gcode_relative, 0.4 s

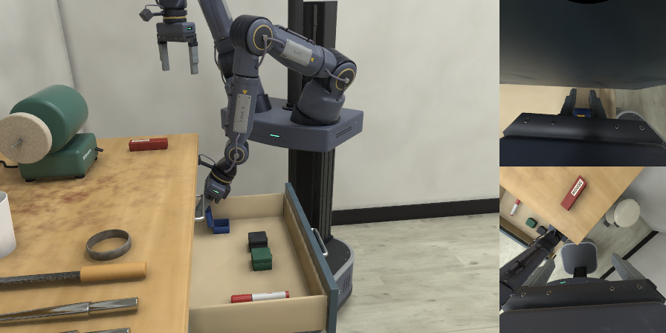R 439 -80 476, 0 0 -100, 0 -100 0, 110. L 491 6 69, 37 -40 -84, -73 -68 0, 24. Camera 1185 796 647, -70 -59 -39, -63 77 -3

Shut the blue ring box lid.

T1 G91 G1 X0.0 Y-0.1 Z0.0
T2 G91 G1 X-8.3 Y9.2 Z4.8
